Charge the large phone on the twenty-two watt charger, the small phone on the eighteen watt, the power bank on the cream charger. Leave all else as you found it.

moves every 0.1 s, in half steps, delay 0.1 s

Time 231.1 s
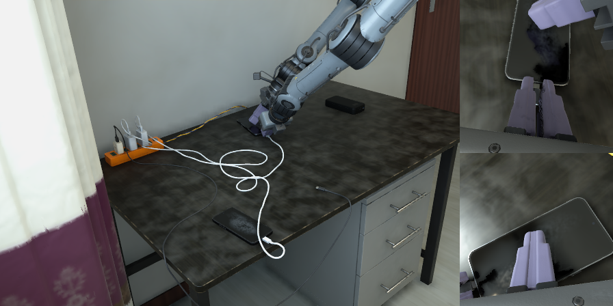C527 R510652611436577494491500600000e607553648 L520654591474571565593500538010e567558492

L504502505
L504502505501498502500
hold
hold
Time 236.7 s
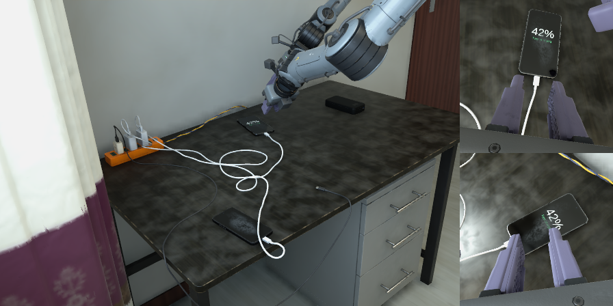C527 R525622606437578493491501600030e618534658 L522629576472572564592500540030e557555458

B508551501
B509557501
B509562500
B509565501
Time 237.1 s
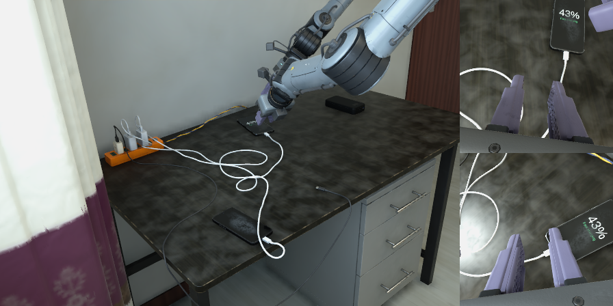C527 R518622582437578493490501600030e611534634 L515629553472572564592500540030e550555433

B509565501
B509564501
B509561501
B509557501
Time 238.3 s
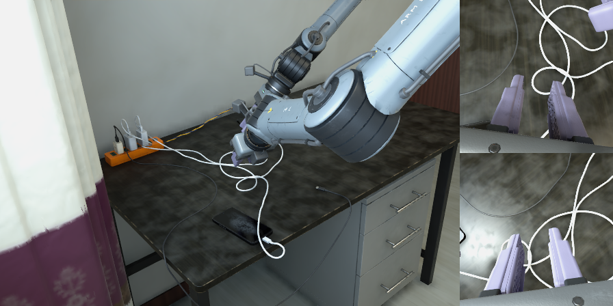C527 R503623526437578493490501599030e596534582 L500629496472572564591500541030e537555382

hold
hold
hold
hold
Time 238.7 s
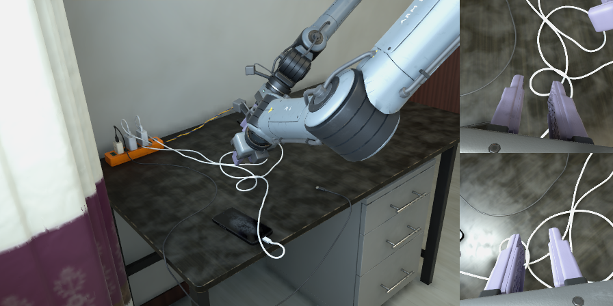C527 R503623527437578493490501599030e596534582 L500629497472572564591500541030e537555382

L522504499501494502500
L546510499504486502500
L576520500505480504500
L593524499507474507500
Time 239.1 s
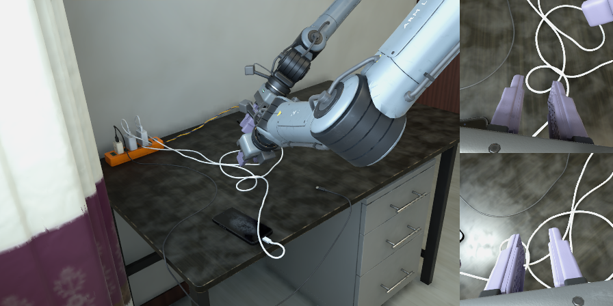C527 R503623527437578493490501599030e596534582 L506630497466570563588500547030e542559380

L602524498507470507500
L604524497507470507500
L602524498507472507500
L601526496507470507500
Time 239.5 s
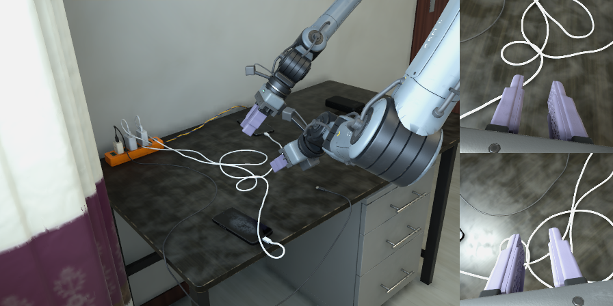C527 R503623527437578493490501599030e596534582 L529636496450565558576501565030e556568383

L600524495507470507500
L598522496507472507500
L578518496506476505500
L555512497504482505500
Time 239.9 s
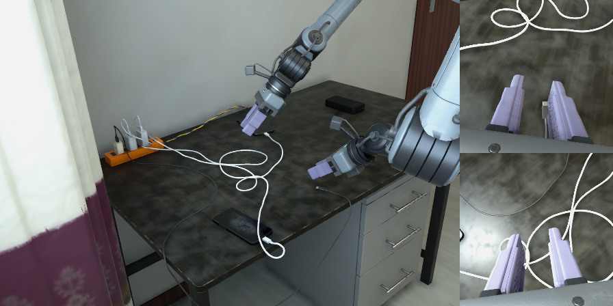C527 R503623527437578493490501599030e596534582 L548641496438560550563500578030e570573393

L530506498502488503500
L514502499501494502500
L504502499
hold
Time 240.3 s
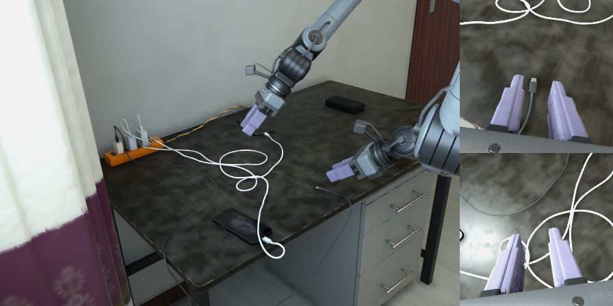C527 R503623527437578493490501599030e596534582 L557642495432558545555500584030e581574399

hold
L489514508
L474526516
L468534521500498500500
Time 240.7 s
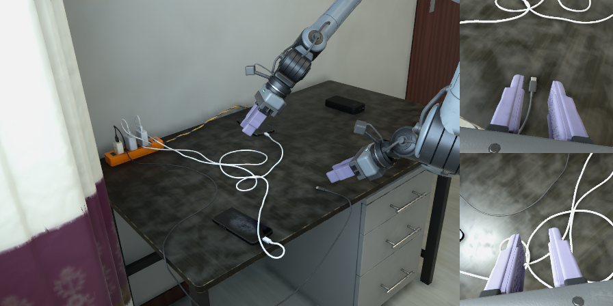C527 R503623527437578493490501599030e596534582 L556644496432558545555500584030e581574400

L471538518
L484532512
L494524505
L499518498
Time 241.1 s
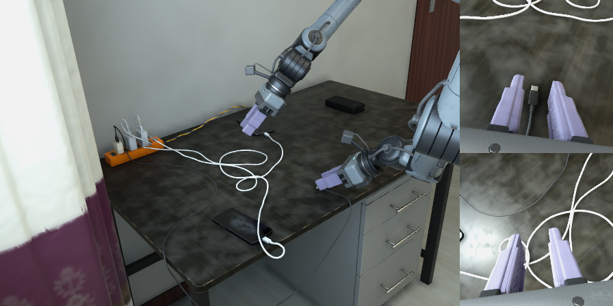C527 R503623527437578493490501599030e596534582 L550652500431557544554500584030e583573407

L500512500
L501506502
hold
hold
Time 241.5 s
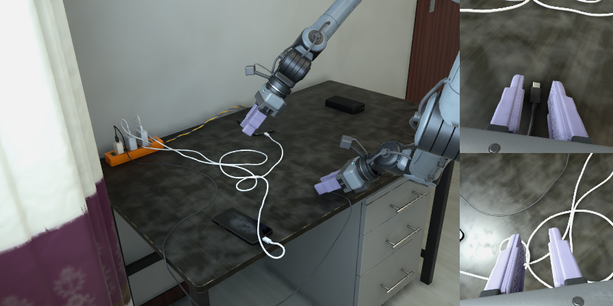C527 R503623527437578493490501599030e596534582 L550654500431557544554500584030e583573408

L500502500500500500470
hold
hold
hold
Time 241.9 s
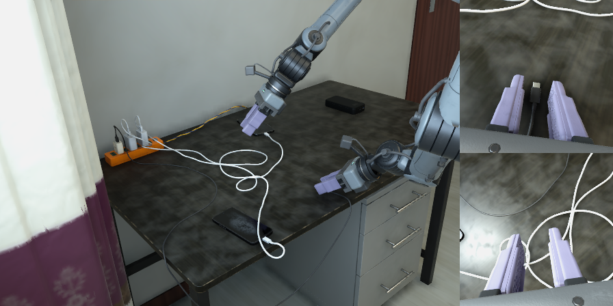C527 R503623527437578493490501599030e596534582 L550654500431557544554500584030e583573408

hold
L500502500
hold
hold
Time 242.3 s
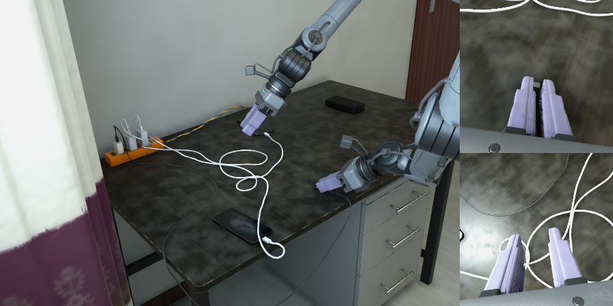C527 R503623527437578493490501599030e596534582 L550654500431557544554500584010e583573408

hold
hold
L506482484500504500500
L513460466500508500500
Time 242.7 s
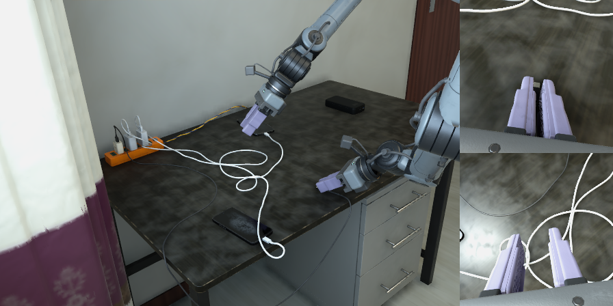C527 R503623527437578493490501599030e596534582 L551654499431557545554500584010e582574405

L510442439500512500500
L507430421500518500500
L497434404501520502500
L487446393501520502500
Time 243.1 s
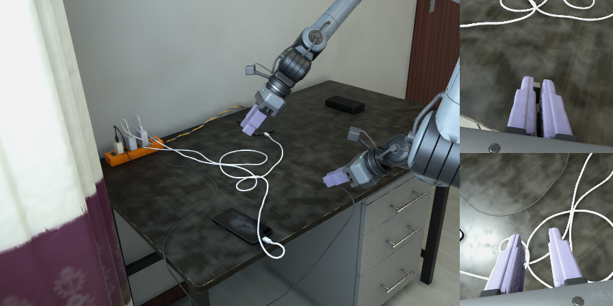C527 R503622527437578493490501599030e596534582 L553640485437558552563500577010e569572380

L481454388501520502500
L478456388501518502500
L469460389501518502500e444424380
L459464392500520500500e444410385
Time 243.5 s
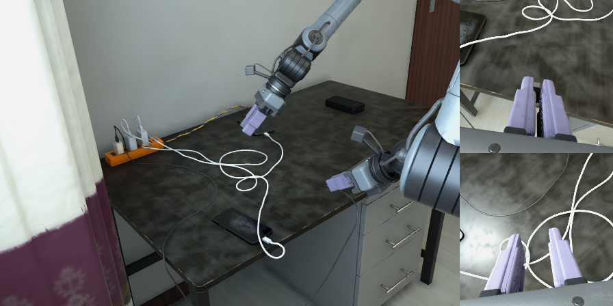C527 R503622527437578493490501599030e596534582 L549630461445557560574500567010e557560352

L442470399500520500500e453400393
L429476405500518500500
L418484416502518499500e486404416
L410490422502518499500e495414432
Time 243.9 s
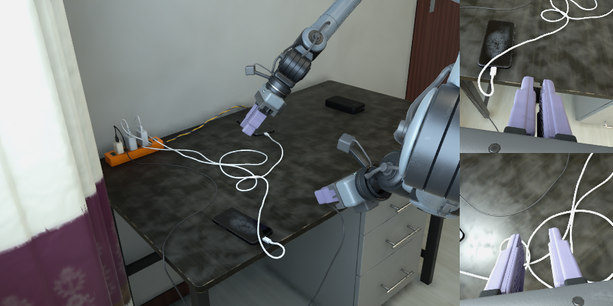C527 R503622527437578493490501599030e596534582 L536624439454557568583500556010e550538331

L406494425500518500500
L402494425500516500500
L401492428500516500500
L403492427500516500500
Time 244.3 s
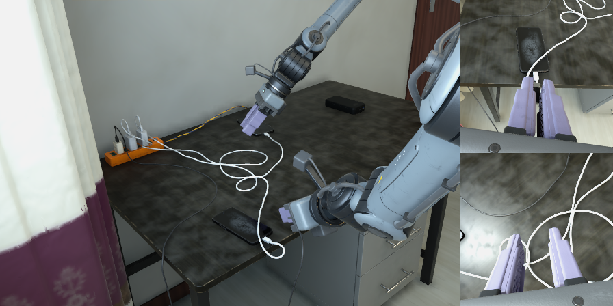C527 R503622527437578493490501599030e596534582 L515622422463557573589500545010e548523323

L403492427498516501500
L403492430498516501500
L398490443500522500500
L394488463499528498500e442486539
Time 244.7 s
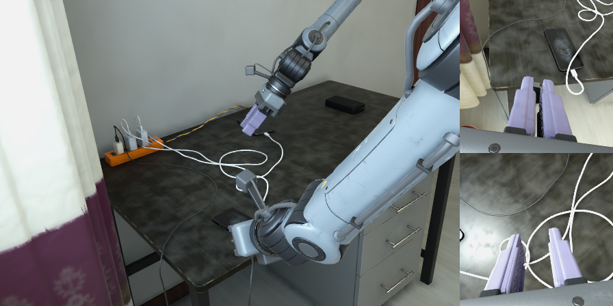C527 R503623527437578493490501599030e596534582 L496621408471557577594500535010e546518322

L395484502500538500500
L400480540500546500500
L413478570500548500500
L423478585498548501500
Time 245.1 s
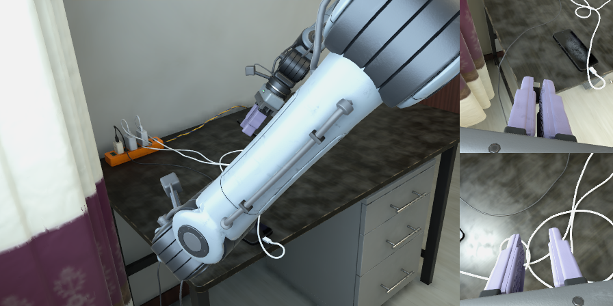C527 R503623527437578493490501599030e596534582 L471617408498557582600500503010e525519343

L438478596498542501500
L452476604498534501500
L472476611500522500500
L488476620500512500500
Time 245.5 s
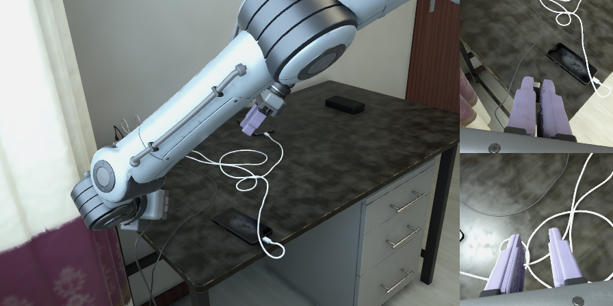C527 R503622527437578493490501599030e596534582 L458611430522557579596500473010e515523374

L500478620
L506478619
L508482597
L507486571
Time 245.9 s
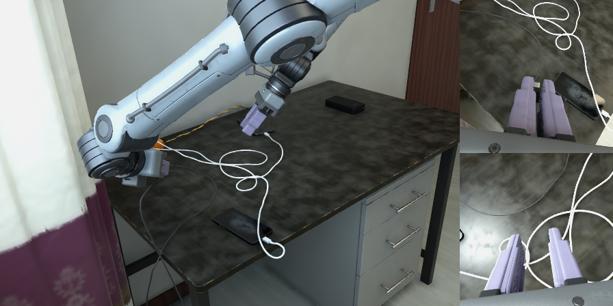C527 R503622527437578493490501599030e596534582 L459606457525557578595500470010e513522386

L503492542
L502496520
L501498509
hold
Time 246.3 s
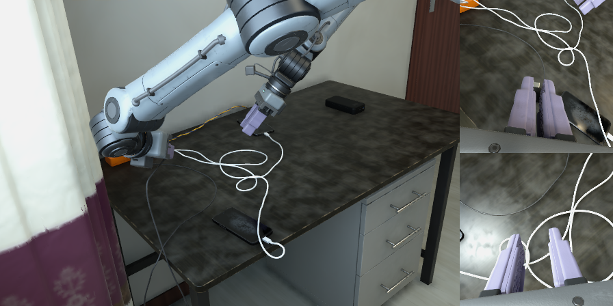C527 R503623527437578493490501599030e596534582 L459605465524557578596500470010e513521389

hold
hold
hold
hold
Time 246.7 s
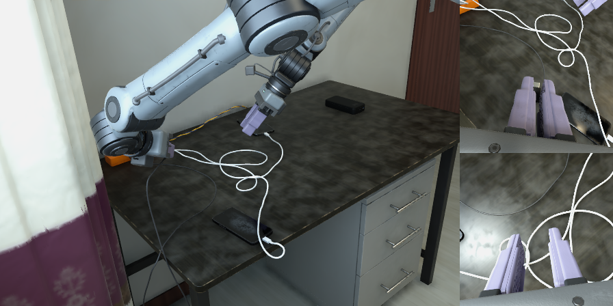C527 R503623527437578493490501599030e596534582 L459605465524557578596500470010e513521389

B499498500
B497494498
B493488496
B489482494
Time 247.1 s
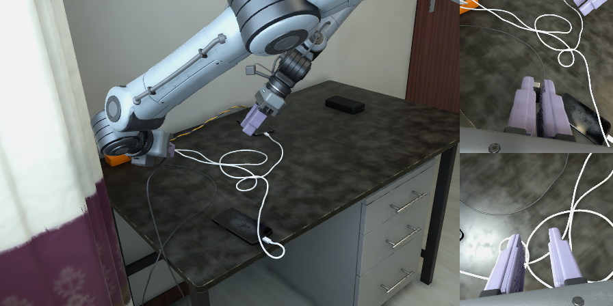C527 R504623528437578493490501600030e599534585 L460605467524557578595500470010e514521392

B485475492
B481469490
B478464489
B475459487
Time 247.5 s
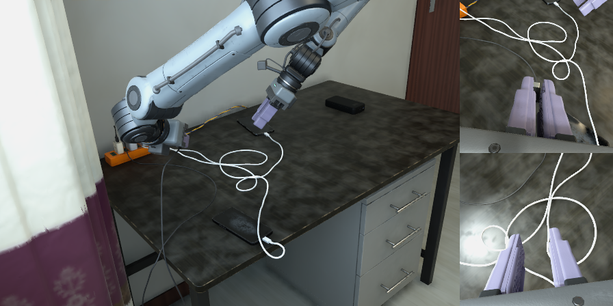C527 R515622542437578495493501600030e612534597 L469605482527557577595500468010e522521407

B472454485
B469450484
B467447483
B466444482
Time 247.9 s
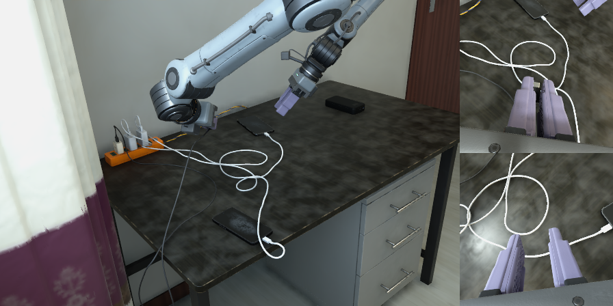C527 R532622562437578497497501600030e629534611 L484605504530557576593500464010e532521425

B465442481
B463441481
B463441481
B463441481
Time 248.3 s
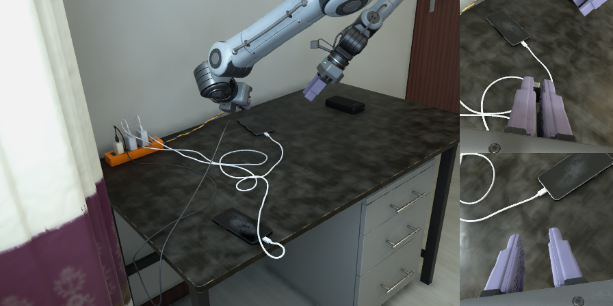C527 R558622590437578501503501600030e658534633 L507605535534557575591500458010e550521452

L499500498 B464442481
B465443481
B467446482
B468449483
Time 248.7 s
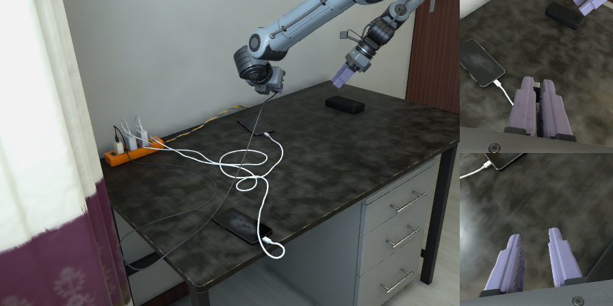C527 R589623620437578505509501600030e695534658 L535605567539557572588500453010e575521486

B470452485
B473456486
B476461487
B480466489
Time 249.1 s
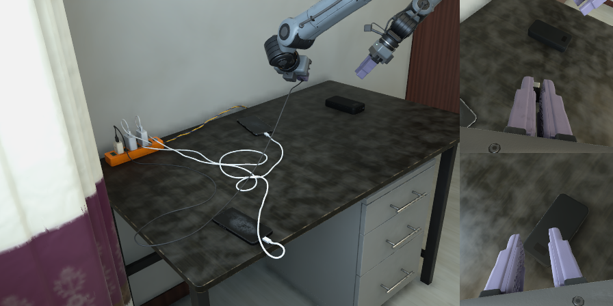C527 R613623639437578508514501599030e719534672 L556605590542557570586500449010e591521505

B483471491
B486477493
B490484495
B495491497
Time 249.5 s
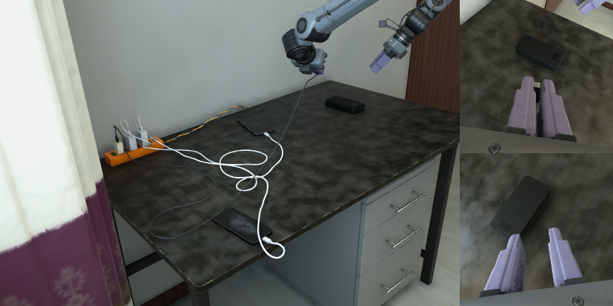C527 R626622649438578510516501599030e730534678 L567605601544557569584500446010e599521514

hold
hold
hold
hold
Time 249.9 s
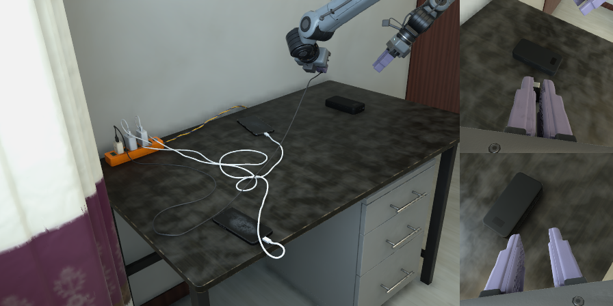C527 R628622651438578510517501599030e733534680 L569605603544557569584500446010e601521516

hold
hold
hold
R500500500500500500470 L520514508500486500500
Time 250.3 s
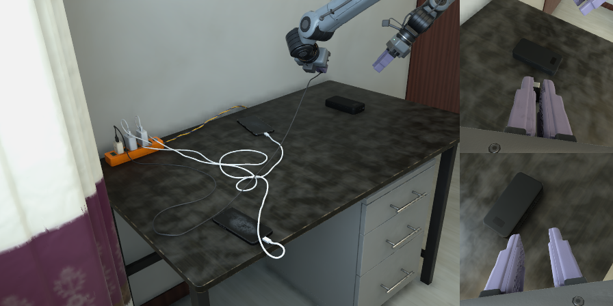C527 R628623651438578510517501599030e733534680 L569605603544557569584500446010e601521516

L543530516500470500500
L564544518500456500500
R499502498 L581554523500446500500
R482510496500492500500 L589556527501440502500
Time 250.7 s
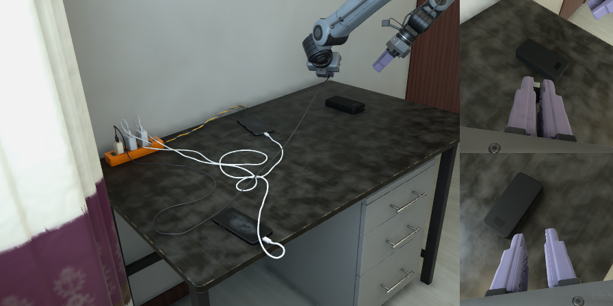C527 R628623651438578510517501599009e733535680 L580612607525558578595500469010e599524500

R461520491500482500500 L589558525501436502500
R435534485502470499500 L587558521500436500500
R417546481502462499500 L588560520500436500500
R409550477500458497500 L590560522500436500500
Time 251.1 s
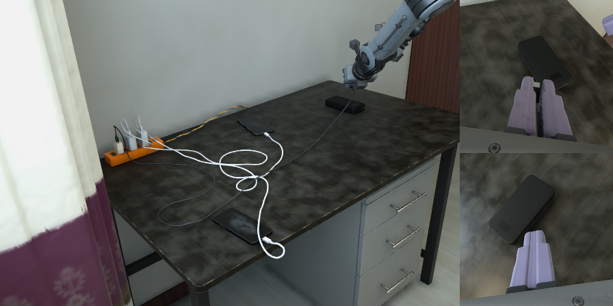C527 R617629648437578499499500600000e721541676 L600625612487557581599500516010e608541496

R412548477500458497500 L590562522500436500500
R428540483502464499500 L571566523500446500500
R447528489502474499500 L548570525501460502500
R468518493500486500500 L515564528500476503500
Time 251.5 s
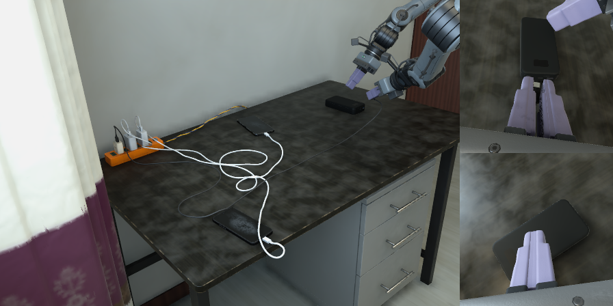C527 R599638644441579482471500596000e703545669 L616639617455558568583499556010e629560509

R483508497500494500500 L494554529
R494504499 L487536519
L491518509
R500500500500500500500 L497508502
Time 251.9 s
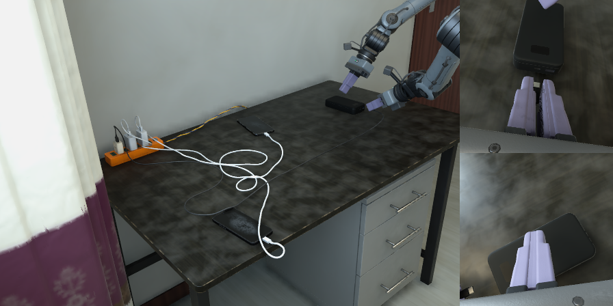C527 R596640643442579479466500594000e700546667 L616649622449557565579500561010e637562517

hold
L501500502
R500500500
R500502500
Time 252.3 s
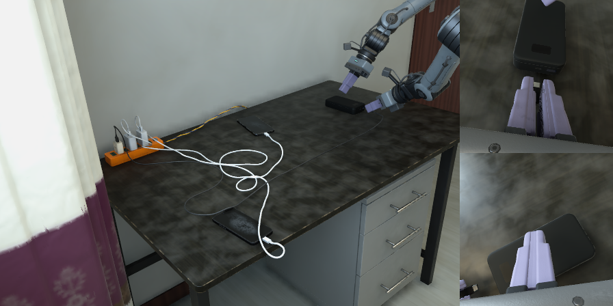C527 R596640643442579479466500594000e700546667 L615650622450557565579500561010e637562518

R500522500
R500544500
R505542496
R508528497
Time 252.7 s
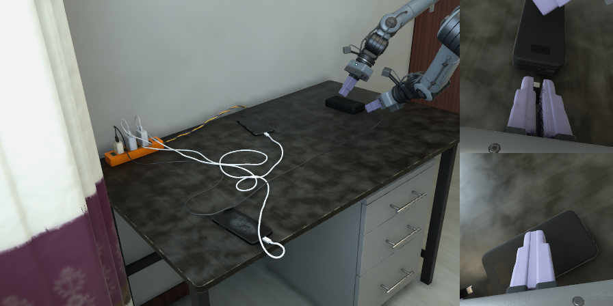C527 R596646643442579479466500594000e698548664 L615650622450557565579500561010e637562518

R512520499
R514522499
R518528497
R520534498
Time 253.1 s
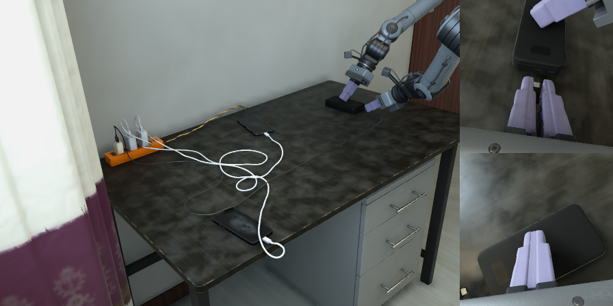C527 R596648642440577479466500594000e699549664 L615649622450557565579500561010e638562518

hold
hold
hold
L495506511494504495500
